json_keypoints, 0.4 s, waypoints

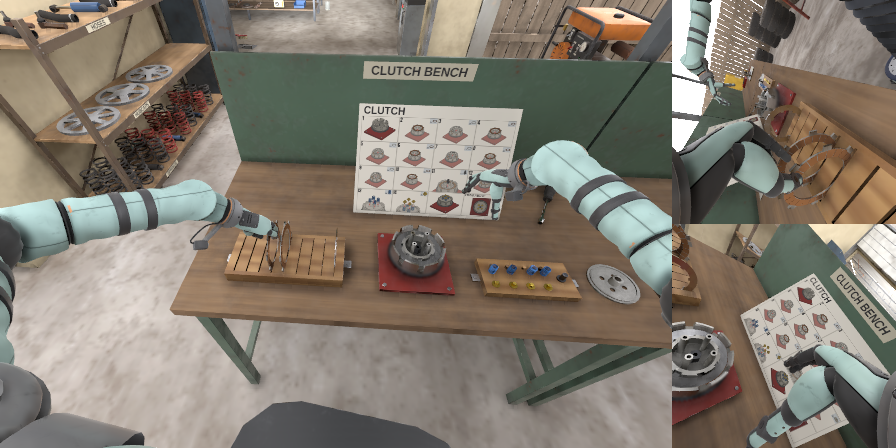R 643 -232 217, 0 0 -100, 83 56 0, 81, tips 13 -10 103, 18 89 104, 3 90 105. L 497 273 147, 38 4 -92, -12 99 0, 10, tips 13 -23 104, 13 -55 106, 6 -36 62. Base. Head 11 47. Camera 74 16 703, 66 13 -74, 19 -98 0
{"right": {"points": [642.7, -231.1, 337.5, 601.1, -259.5, 217.5, 684.7, -203.6, 217.4], "thumb": [12.7, -10.4, 103.3], "index": [17.8, 89.0, 104.3], "middle": [3.4, 89.7, 105.3]}, "left": {"points": [450.8, 267.9, 257.9, 495.2, 287.8, 147.2, 498.6, 258.3, 147.3], "thumb": [12.7, -23.5, 104.5], "index": [12.7, -55.4, 105.6], "middle": [5.7, -36.2, 62.0]}, "base": [0.0, 0.0, 0.000], "head": [0.189, 0.826]}

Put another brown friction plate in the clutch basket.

{"right": {"points": [642.8, -231.0, 337.4, 601.2, -259.4, 217.4, 684.8, -203.4, 217.4], "thumb": [12.6, -10.3, 103.3], "middle": [3.4, 89.6, 105.3]}, "left": {"points": [458.0, 268.8, 245.6, 502.6, 289.1, 135.0, 506.1, 259.3, 135.0], "thumb": [13.1, -23.5, 104.5], "index": [12.7, -55.9, 105.5], "middle": [5.6, -36.5, 61.4]}, "base": [0.4, 0.7, -0.001], "head": [0.181, 0.811]}
